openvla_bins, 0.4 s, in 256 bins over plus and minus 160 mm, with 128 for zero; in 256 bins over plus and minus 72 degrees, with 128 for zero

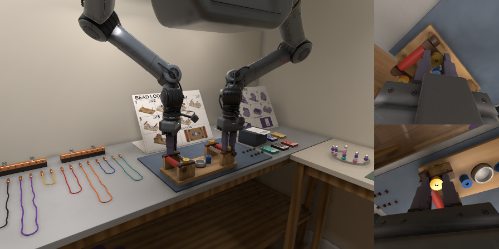R 169 91 969, -2 96 28, -91 10 -41, 24. L -61 98 930, -2 96 28, 25 -27 93, 24. Base. Camera 457, 2 -96 -28

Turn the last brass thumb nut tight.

128 128 128 128 110 123 106 128 128 128 128 110 123 107 128 128 128
